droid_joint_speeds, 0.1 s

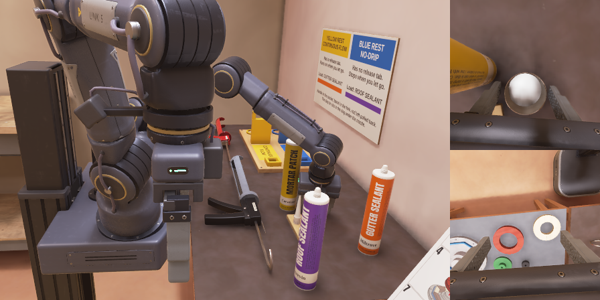R joints 20 -8 -36 83 -15 87 -58, 182 -568 316, 0 0 -100, 0 100 0, 110. L joints -41 75 -26 59 -13 65 112, 566 -15 24, 8 33 -94, 97 -24 0, 74. Torso joints 538. Base. Camera 189 -927 559, 11 93 -36, 99 -10 4

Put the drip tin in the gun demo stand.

[0.00, 0.00, 0.00, 0.00, 0.00, 0.00, 0.00, 0.00, 0.00, 0.00, 0.00, 0.00, 0.00, 0.00, 0.00, 0.52, 0.000, 0.000, 0.000, 0.00]
